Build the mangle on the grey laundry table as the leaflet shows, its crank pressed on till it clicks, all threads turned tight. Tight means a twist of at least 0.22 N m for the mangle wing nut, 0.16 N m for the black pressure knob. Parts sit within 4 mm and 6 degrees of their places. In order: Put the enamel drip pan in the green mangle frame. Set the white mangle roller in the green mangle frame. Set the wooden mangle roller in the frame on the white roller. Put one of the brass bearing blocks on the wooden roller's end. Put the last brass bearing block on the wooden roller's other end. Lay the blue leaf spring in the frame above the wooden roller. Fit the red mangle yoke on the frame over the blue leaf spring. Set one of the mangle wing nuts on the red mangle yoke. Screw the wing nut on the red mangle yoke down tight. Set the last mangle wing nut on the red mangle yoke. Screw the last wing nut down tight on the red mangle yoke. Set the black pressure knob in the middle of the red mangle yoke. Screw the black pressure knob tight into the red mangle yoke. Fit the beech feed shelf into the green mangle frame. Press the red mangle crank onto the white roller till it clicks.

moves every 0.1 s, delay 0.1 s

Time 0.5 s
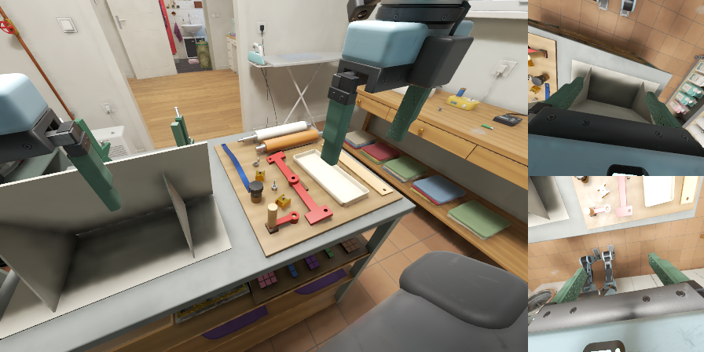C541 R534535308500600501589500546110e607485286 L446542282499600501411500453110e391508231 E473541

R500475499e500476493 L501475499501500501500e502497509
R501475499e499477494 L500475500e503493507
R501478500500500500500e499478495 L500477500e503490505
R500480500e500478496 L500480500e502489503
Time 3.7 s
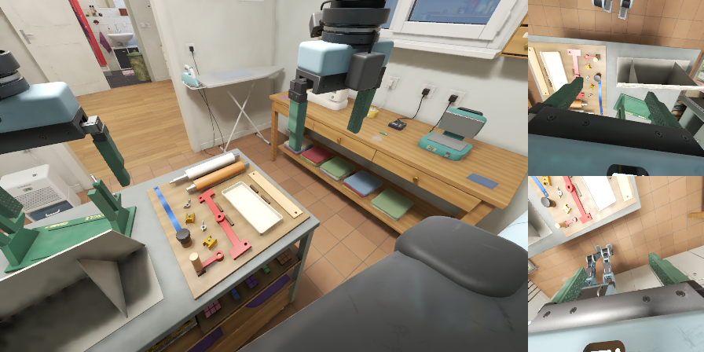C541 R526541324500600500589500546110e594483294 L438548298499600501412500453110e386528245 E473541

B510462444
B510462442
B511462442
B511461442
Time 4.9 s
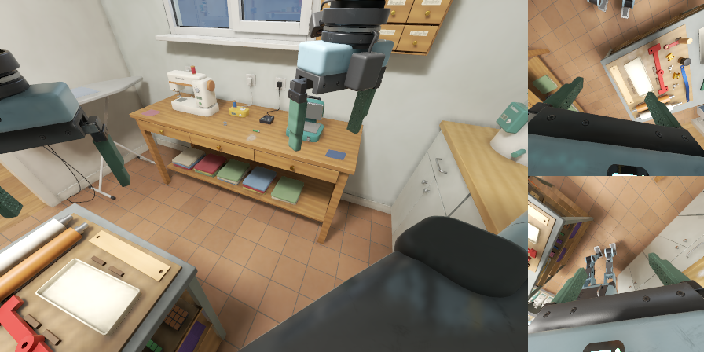C541 R526541324500600500589500546110e594483293 L438548298499600501412500453110e386528245 E473541

B507474461
B507477465
B506480469
B505483474
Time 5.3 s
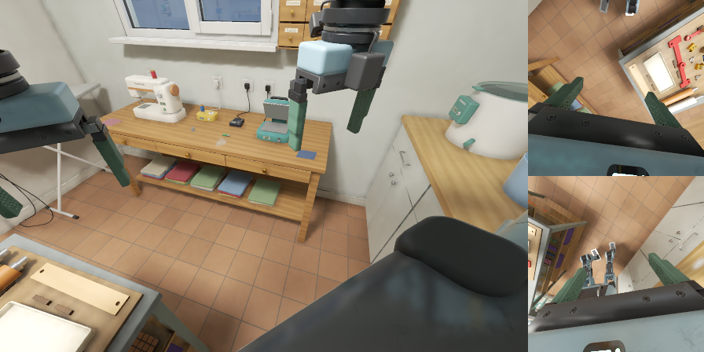C541 R526541324500600500589500546110e595483294 L438548298499600501412500453110e387528247 E473541

B504487480
B503491486
B502494491
B501497496
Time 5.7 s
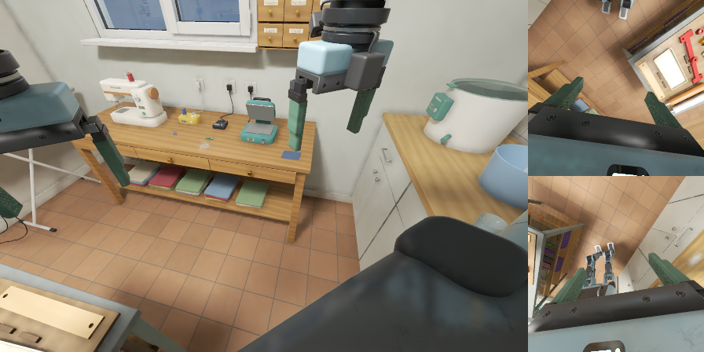C541 R526541324500600500589500546110e596483293 L438548298499600501412500453110e388528248 E473541

B504497500
B510495504
B518491507
B525487510
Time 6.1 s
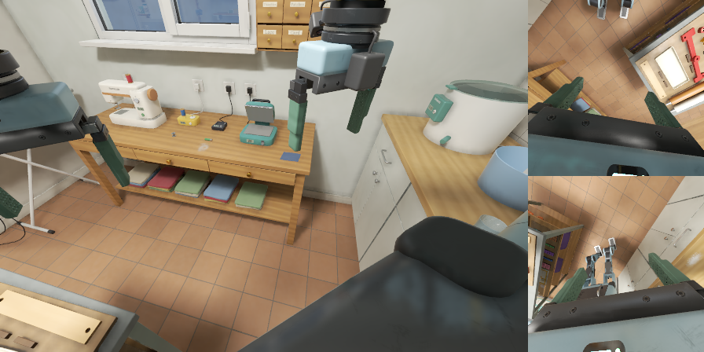C540 R526541324500600501589500546110e597483293 L438548298499600501412500453110e388528249 E473541

B533482512
B539479514
B544477517
B550474519
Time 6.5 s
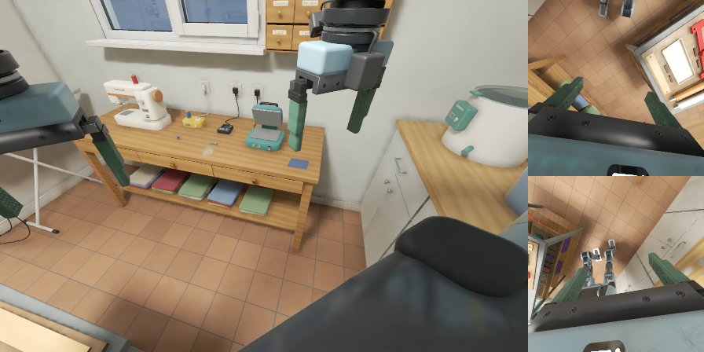C541 R526541324500600501589500546110e597483290 L438548298499600501412500453110e388528247 E473541

B554472521
B557470522
B560469523
B562468523
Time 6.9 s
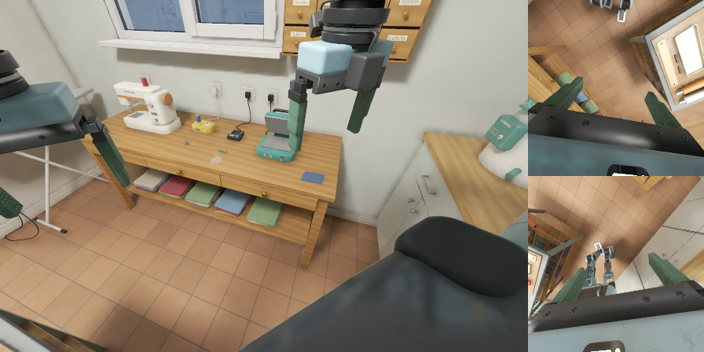C541 R526541324500600500589500546110e597483289 L438548298499600501412500453110e388528246 E473541

B562468524
B561469524
B559470523
B557470521
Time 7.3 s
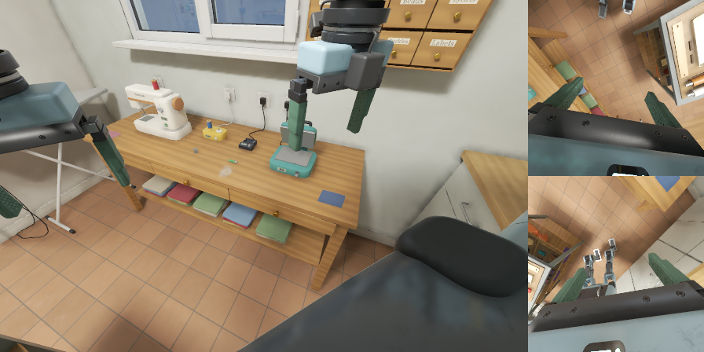C541 R526541323500600500589500546110e597483289 L438548298499600501412500453110e388528246 E473541

B555472520
B550474519
B545477518
B539480515
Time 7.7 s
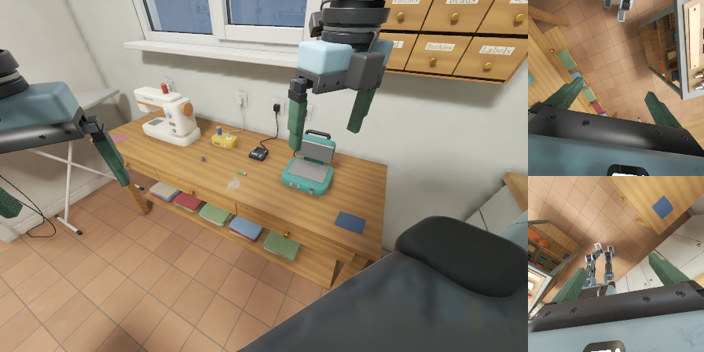C541 R526541323500600500589500546110e597483289 L438548298499600501412500453110e388527246 E473541

B532483512
B525486510
B518490507
B510494504
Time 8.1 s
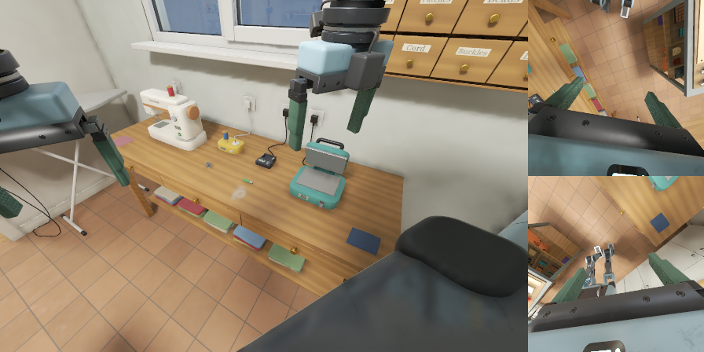C541 R526541323500600500589500546110e597483292 L438548298499600501412500453110e388528248 E473541

B504498502
B504500503
B509501506
B516500510
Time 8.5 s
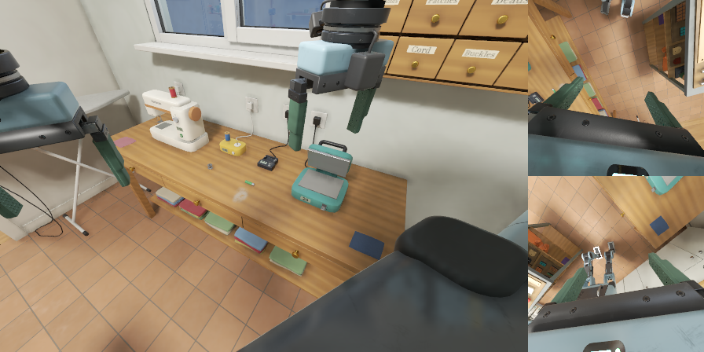C540 R526541324500600501589500546110e597483294 L438548298499600501412500453110e388528250 E473541

B523500514
B529500518
B534500521
B539500524
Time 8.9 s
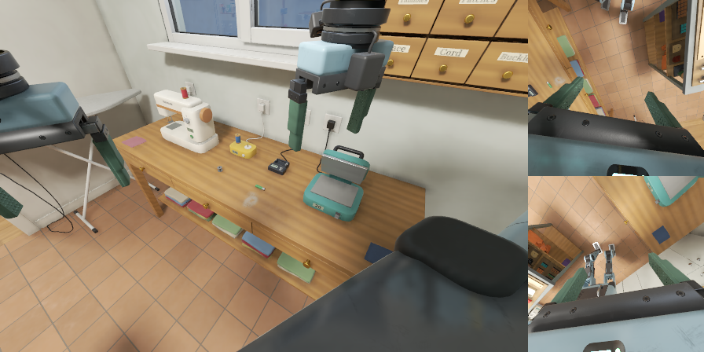C541 R526541324500600500589500546110e598483291 L438548298499600501412500453110e389528248 E473541

B544500528
B549501531
B554501534
B558501537
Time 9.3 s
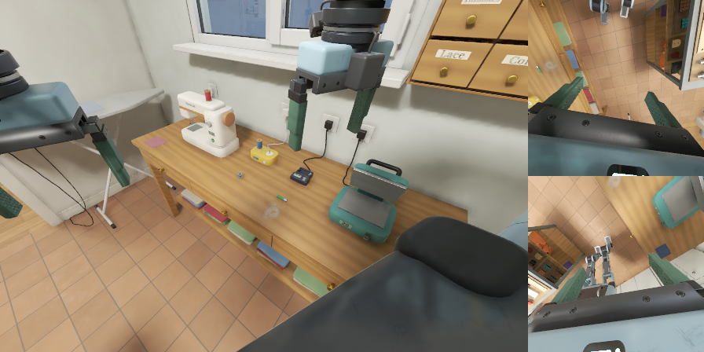C541 R526541324500600501589500546110e598483290 L437548298499600501412500453110e389528248 E473541

B560501539
B563502541
B567502542
B569502544
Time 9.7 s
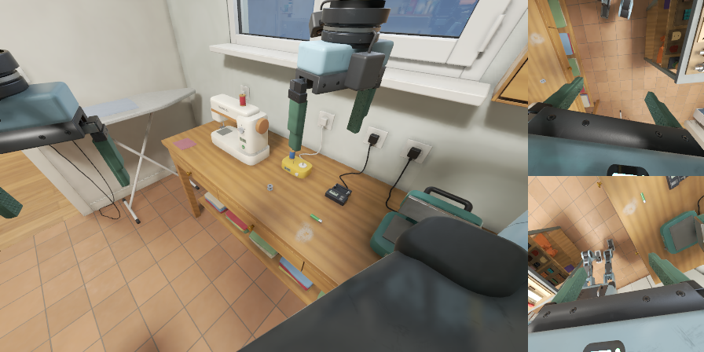C541 R526541324500600500589500546110e599483289 L438548298499600501412500453110e390528248 E473541

B571502545
B572502546
B572502546
B573503546
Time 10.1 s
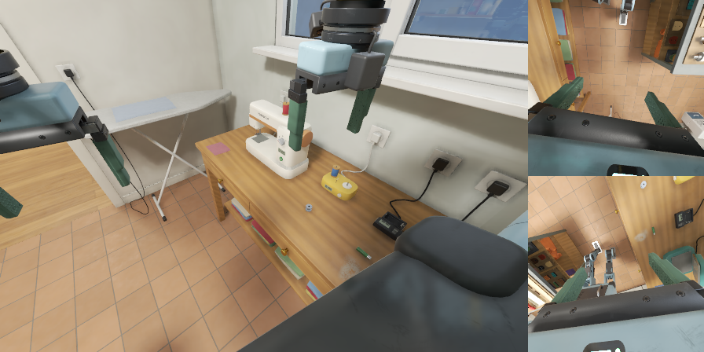C541 R526541324500600500589500546110e600483288 L438548298499600501412500453110e390528247 E473541

B573503546
B572502546
B570502545
B568502543
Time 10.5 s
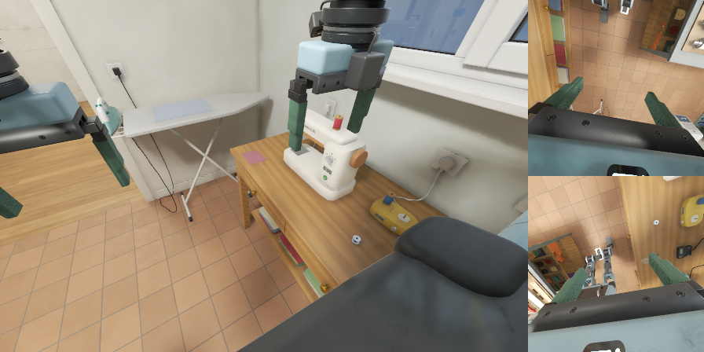C541 R526541324500600500589500546110e600483288 L438548298499600501412500453110e390528247 E473541

B566502542
B563502541
B560501538
B557501536
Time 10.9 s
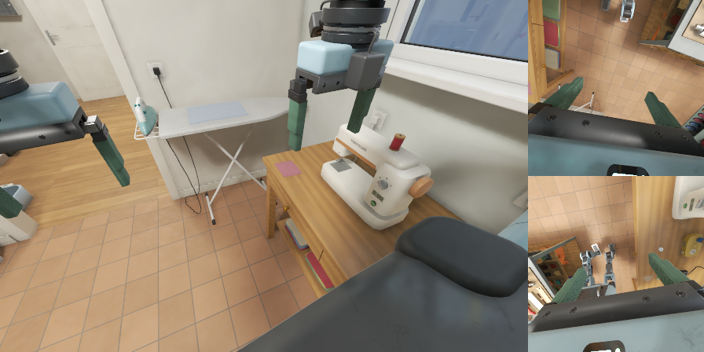C541 R526541324500600500589500546110e599483289 L438548298499600501412500453110e390528247 E473541

B552501533
B548501531
B543501528
B538500524
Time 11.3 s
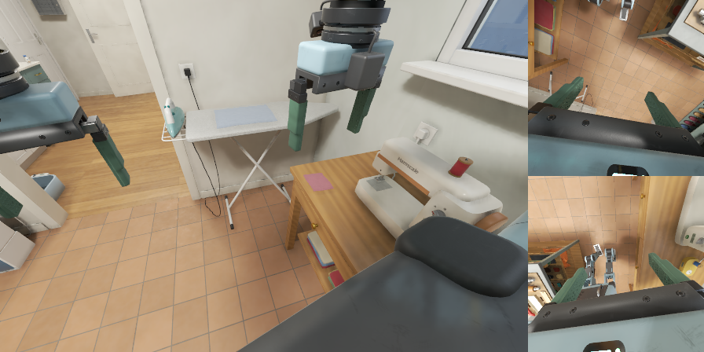C541 R526541324500600500589500546110e599483290 L438548298499600501412500453110e390528248 E473541

B533500520
B527500517
B521500514
B515500510
